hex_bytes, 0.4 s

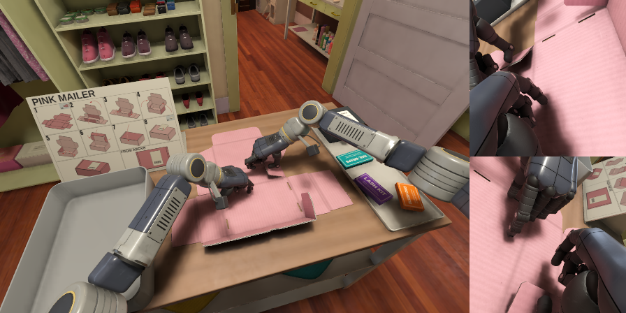R 62 556 456, -14 99 -1, -98 -14 -13, 25, tips 15 21 105, 16 77 108, 6 44 75, -10 40 66, -22 39 60. L -21 569 358, 0 100 0, -84 0 -54, 47, tips 15 -6 123, 15 -91 124, 6 -44 74, -10 -40 66, -22 -39 60. Base. Camera 584, -4 73 68, 100 5 0

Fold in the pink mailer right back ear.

7FE83C8B4800800800B457FF7E580A8008008008008008008008008008008008008027FC800800800800A9D8008008007FD80F8008008008008008008008008008007FF7FD7FD
